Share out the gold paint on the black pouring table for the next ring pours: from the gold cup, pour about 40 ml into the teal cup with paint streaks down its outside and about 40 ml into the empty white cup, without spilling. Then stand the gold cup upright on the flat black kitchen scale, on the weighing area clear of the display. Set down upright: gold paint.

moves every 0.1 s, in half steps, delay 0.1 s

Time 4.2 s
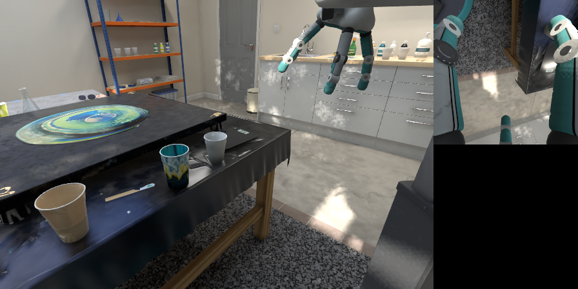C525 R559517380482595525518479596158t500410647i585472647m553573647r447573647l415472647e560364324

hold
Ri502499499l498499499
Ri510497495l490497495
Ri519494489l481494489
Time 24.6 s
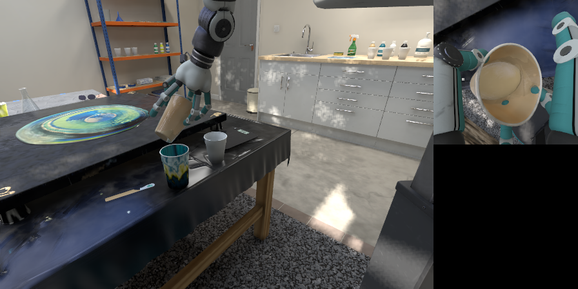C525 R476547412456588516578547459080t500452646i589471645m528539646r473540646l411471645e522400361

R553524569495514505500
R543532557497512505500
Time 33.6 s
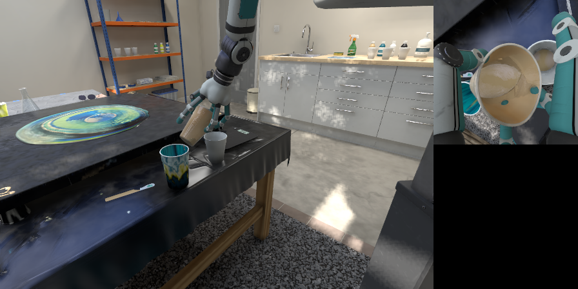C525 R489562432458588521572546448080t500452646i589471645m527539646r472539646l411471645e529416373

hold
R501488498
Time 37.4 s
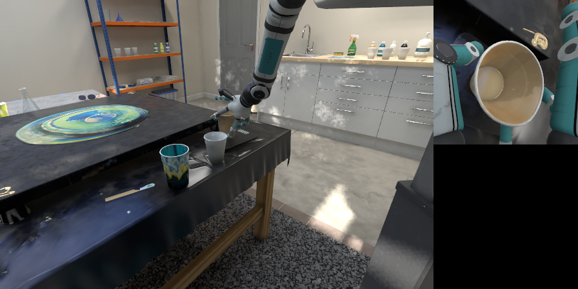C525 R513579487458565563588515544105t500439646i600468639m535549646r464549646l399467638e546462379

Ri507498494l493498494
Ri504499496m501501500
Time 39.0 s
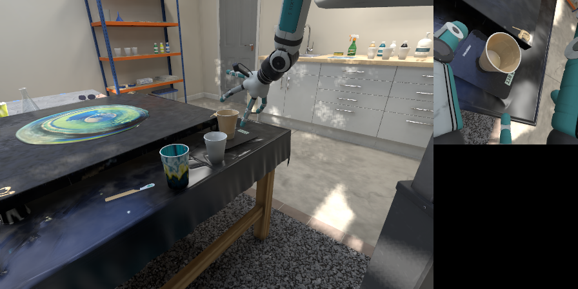C525 R526553468458565563589515544150t500417647i613463629m549567647r451567647l388464630e553424378

R509476485
R506482490
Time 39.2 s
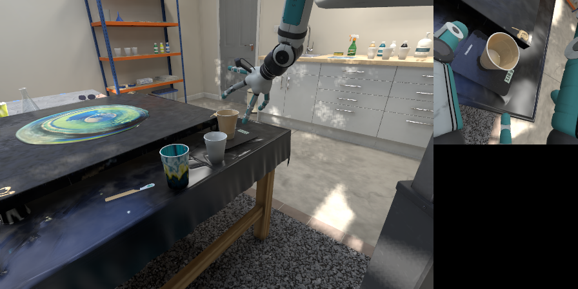C525 R528550466458565563589515544150t500417647i613463629m549567647r451567647l388464630e553420377

R502490493
hold
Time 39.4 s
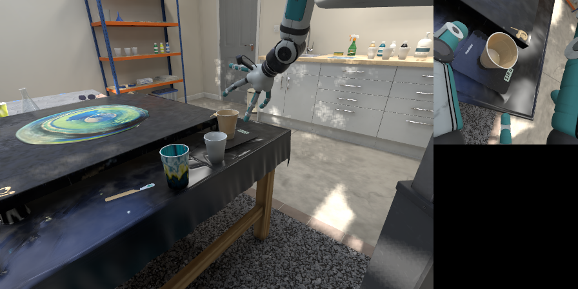C525 R528548465458565563589515544150t500417647i613463629m549567647r451567647l388464630e554418376

hold
hold
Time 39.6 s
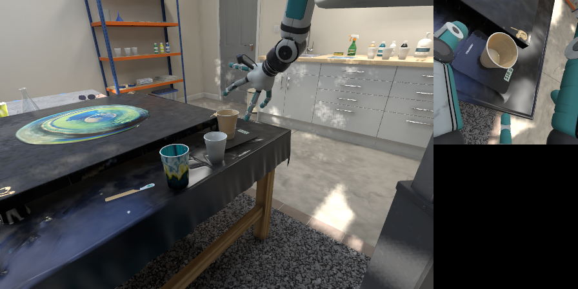C525 R528548465458565563588515544150t500417647i613463629m549567647r451567647l388464630e554418376

hold
hold
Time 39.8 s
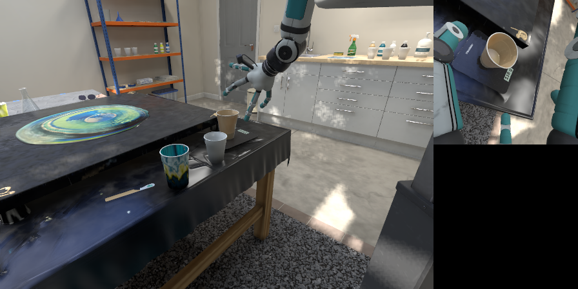C525 R528548465458565563588515544150t500417647i613463629m549567647r451567647l388464630e554418376

hold
hold
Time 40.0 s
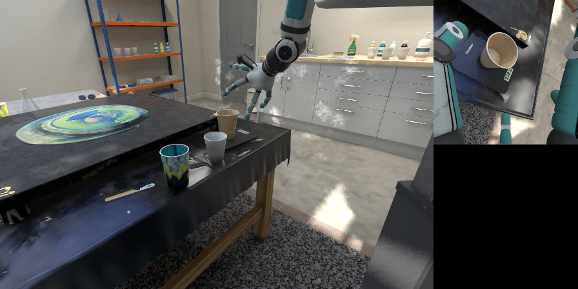C525 R528548465457565563588515544150t500417647i613463629m549567647r451567647l388464630e554418376

hold
hold
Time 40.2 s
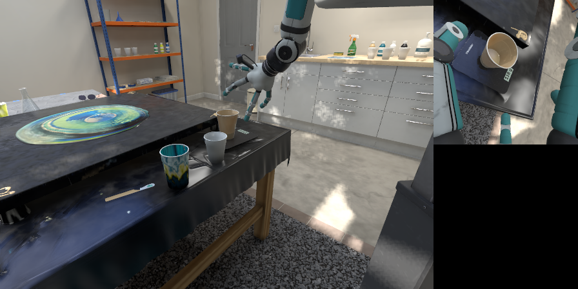C525 R528548465457565563588515544150t500417647i613463629m549567647r451567647l388464630e554418376

hold
hold
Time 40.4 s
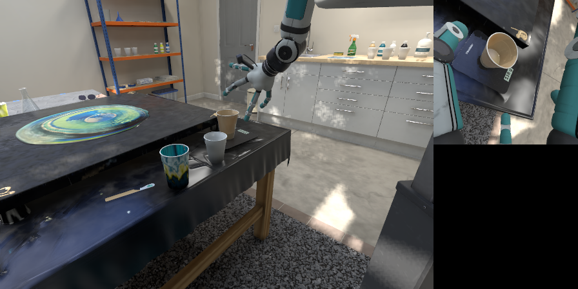C525 R528548465457565563588515544150t500417647i613463629m549567647r451567647l388464630e554418376

hold
hold
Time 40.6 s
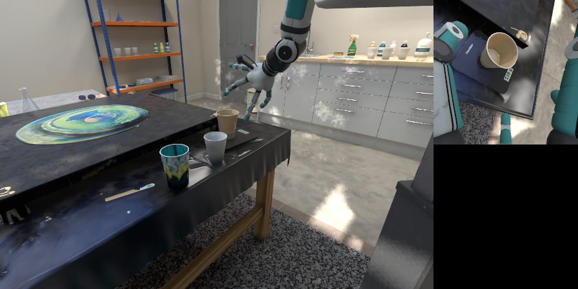C525 R528548465457565563588515544150t500417647i613463629m549567647r451567647l388464630e554418376

hold
hold
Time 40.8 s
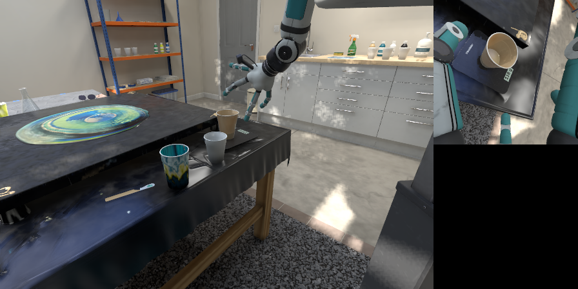C525 R528548465458565563588515544150t500417647i613463629m549567647r451567647l388464630e554418376

done
